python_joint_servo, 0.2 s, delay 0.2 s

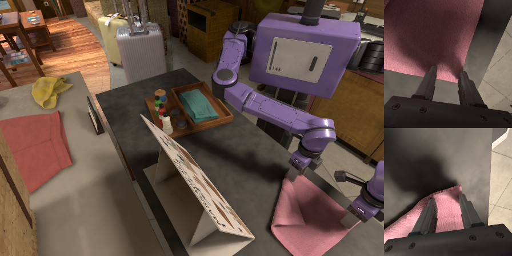R joints 76 -4 88 77 -70 -104 53, 423 128 26, 0 0 -100, -88 48 0, 43. L joints 112 50 45 97 82 73 -101, 515 299 25, -1 0 -100, -88 47 1, 42. Torso joints 739. Base. Camera 989 26 673, -64 -36 -68, -47 88 -2
right.servo_j([1.334, -0.066, 1.531, 1.352, -1.224, -1.813, 0.924])
right.gripper.move(0.043)
left.servo_j([1.949, 0.880, 0.787, 1.685, 1.426, 1.274, -1.764])
left.gripper.move(0.042)
torso.move(0.739)
base.move(0.000, 0.000, 0.000)

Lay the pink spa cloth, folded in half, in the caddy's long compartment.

right.servo_j([1.303, -0.069, 1.524, 1.336, -1.265, -1.789, 0.903])
right.gripper.move(0.038)
left.servo_j([1.914, 0.873, 0.788, 1.671, 1.421, 1.236, -1.747])
left.gripper.move(0.031)
